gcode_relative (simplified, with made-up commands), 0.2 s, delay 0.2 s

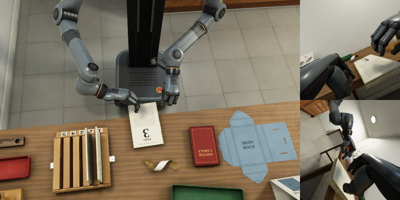R 565 -85 920, 45 45 -77, -14 89 44, 35, tips 17 21 123, 26 73 124, 6 73 124, -15 74 121. L 540 65 898, 51 -22 -83, -86 -13 -49, 0, tips 24 -43 81, 23 -47 124, 6 -44 75, -13 -40 67. Base. Camera 1006 -71 1975, -41 6 -91, 3 100 5

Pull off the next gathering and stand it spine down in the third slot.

T1 G91 G1 X-0.4 Y1.3 Z-9.6 A0.0 B0.0 C0.0 S35.5
T2 G91 G1 X0.8 Y-2.7 Z-8.5
